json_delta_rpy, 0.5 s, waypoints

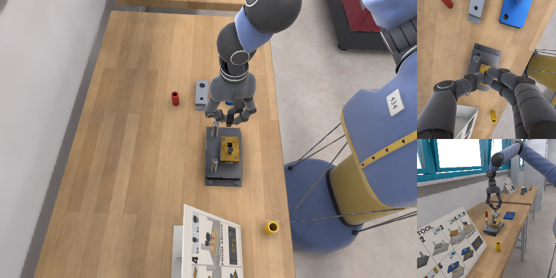R 605 -76 178, -5 -1 -100, -99 -11 5, 8, tips 0 -16 175, 15 10 176, -15 18 178. Base. Camera 728 305 801, -8 -45 -89, -99 11 4

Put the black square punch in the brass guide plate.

{"arm": {"position": {"x": -5.9, "y": 28.1, "z": -55.4}, "rotation": {"roll": 0.5, "pitch": 0.4, "yaw": -0.7}, "grip": 0.00, "thumb": {"thumb_x": 0.0, "thumb_y": 8.5, "thumb_z": -3.1}, "index": {"index_x": 0.0, "index_y": -1.9, "index_z": -1.1}, "middle": {"middle_x": 0.0, "middle_y": -11.8, "middle_z": -4.7}}}
